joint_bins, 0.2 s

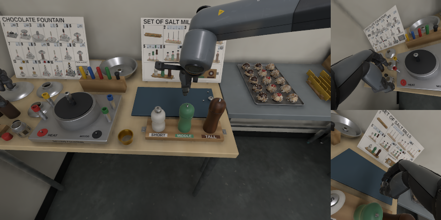R joints 118 58 -110 105 -101 59 -97, 560 -72 1024, 1 -2 -100, 99 -14 1, 16, tips 16 28 124, 25 60 125, 6 60 124, -13 42 57. L joints 55 134 -57 117 -82 53 -141, 444 444 1105, 0 1 -100, -89 -46 0, 56, tips 17 -10 124, 27 -83 125, 6 -83 124, -13 -40 66. Torso joints 642. Base. Head 0 49. Camera 128 0 1394, 66 0 -75, 0 -100 0

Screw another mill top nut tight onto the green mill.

130 145 132 139 132 116 97 4 128 128 128 128 128 128 128 128 128 128 128 128 128 128 128 128 128 128 128 148 128 128 128 128 128 128 128 128 128 128 128 128 128 128 128 128 128 128
